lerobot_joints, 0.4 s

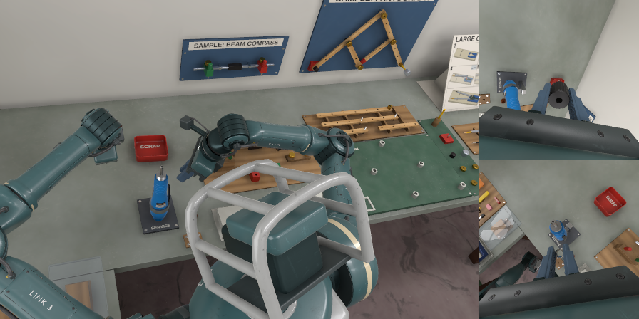R joints 89 40 -68 117 -95 86 30, 438 -70 230, 31 33 -89, 73 -68 0, 16. L joints 116 33 -98 96 -93 71 145, 558 89 283, 53 -16 -83, 82 -16 55, 33. Torso joints 317. Base. Camera -164 316 1112, 49 -45 -74, -52 -84 17
{"right_j1.pos": 88.6, "right_j2.pos": 39.8, "right_j3.pos": -68.0, "right_j4.pos": 117.5, "right_j5.pos": -95.0, "right_j6.pos": 85.7, "right_j7.pos": 30.4, "right_grip.pos": 14, "left_j1.pos": 115.7, "left_j2.pos": 32.7, "left_j3.pos": -97.8, "left_j4.pos": 96.4, "left_j5.pos": -92.9, "left_j6.pos": 71.0, "left_j7.pos": 144.6, "left_grip.pos": 30, "t1.pos": 317.3, "forward.pos": 0.0, "left.pos": 0.0, "turn_left.pos": 0.0}

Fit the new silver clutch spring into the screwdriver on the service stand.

{"right_j1.pos": 94.9, "right_j2.pos": 29.4, "right_j3.pos": -70.2, "right_j4.pos": 109.6, "right_j5.pos": -101.4, "right_j6.pos": 91.0, "right_j7.pos": 49.7, "right_grip.pos": 0, "left_j1.pos": 115.7, "left_j2.pos": 32.7, "left_j3.pos": -97.8, "left_j4.pos": 96.4, "left_j5.pos": -92.9, "left_j6.pos": 71.0, "left_j7.pos": 144.5, "left_grip.pos": 0, "t1.pos": 317.2, "forward.pos": 0.0, "left.pos": 0.0, "turn_left.pos": 0.0}
